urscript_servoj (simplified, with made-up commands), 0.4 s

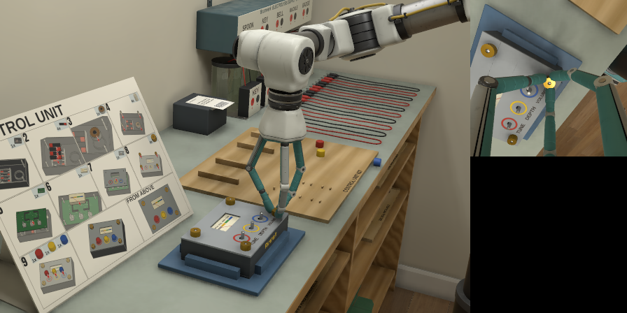R joints 66 8 -81 90 -115 95 79, 409 131 67, 0 0 -100, -100 0 0, 10, tips 0 -10 198, 10 2 199, -11 9 199. Torso joints 458. Base. Camera 45 1179 616, 37 -85 -37, -91 -41 5
servoj([1.1463, 0.1399, -1.4133, 1.5737, -2.0009, 1.6556, 1.3855])
rq_move(240)
set_thumb([0.000, -0.010, 0.198])
set_index([0.010, 0.002, 0.199])
set_middle([-0.011, 0.009, 0.199])
set_torso([0.458])
set_base([0.000, 0.000, 0.0000])

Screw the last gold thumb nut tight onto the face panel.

servoj([1.1497, 0.1402, -1.4166, 1.5714, -1.9954, 1.6516, 1.3562])
rq_move(247)
set_thumb([0.000, 0.000, 0.195])
set_index([-0.007, 0.004, 0.194])
set_middle([0.001, -0.004, 0.193])
